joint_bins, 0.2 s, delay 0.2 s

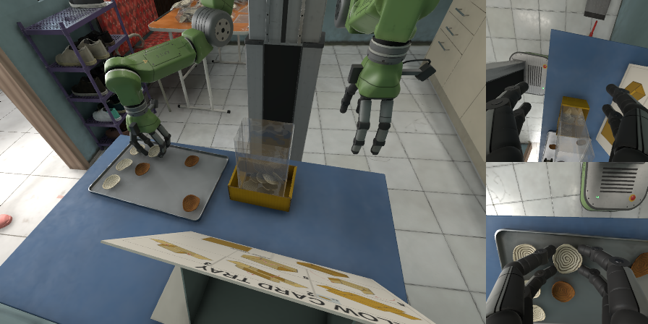R joints 29 -26 38 78 145 110 22, 345 -344 24, 0 0 -100, -5 100 0, 32, tips 19 -24 147, 18 25 147, -18 25 147, -18 -25 147. L joints 6 -46 72 90 114 155 -64, 356 226 217, 0 0 -100, 99 15 0, 120, tips 19 68 146, 18 -68 147, -18 -68 147, -18 68 146. Torso joints 813. Base. Camera 814 107 555, -65 -21 -73, -26 97 -5

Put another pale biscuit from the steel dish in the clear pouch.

107 117 139 145 113 154 136 36 128 128 128 128 128 128 128 128 128 128 128 128 128 133 119 131 132 123 133 243 128 128 128 128 128 128 128 128 128 128 128 128 134 128 128 128
